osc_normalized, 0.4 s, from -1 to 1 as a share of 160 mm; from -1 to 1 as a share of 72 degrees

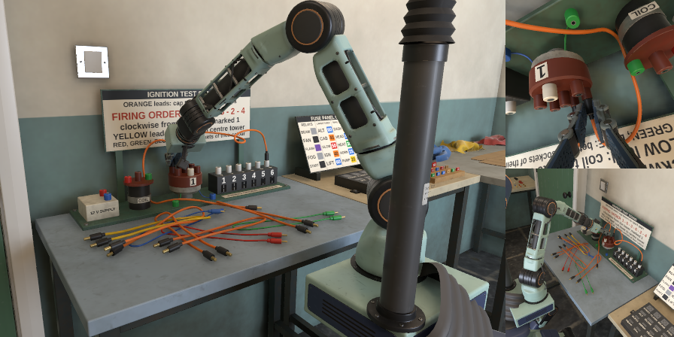R 678 170 135, 83 -14 -54, 18 98 2, 13. Base. Camera -398 655 387, 79 -57 -23, -58 -81 2

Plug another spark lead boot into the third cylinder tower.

[0.000, 0.001, 0.003, 0.005, 0.000, 0.000, 0.59, 0.000, 0.000, 0.000]
